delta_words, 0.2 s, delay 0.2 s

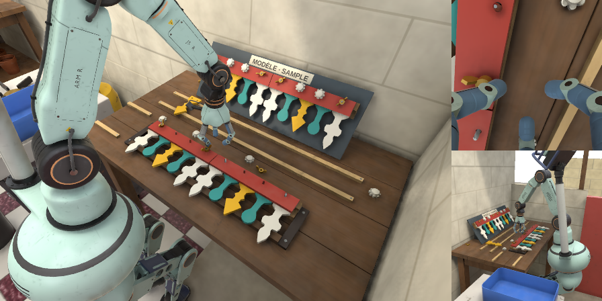R -42 616 657, -1 100 0, 79 1 61, 45, tips 0 -32 147, 26 15 147, -25 15 147. Base. Camera 676, -1 71 70, 100 2 0

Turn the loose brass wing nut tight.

R left 11 down 1 near 36 tipaway 0 close 2t500505499i500500499m500501500 B500500500
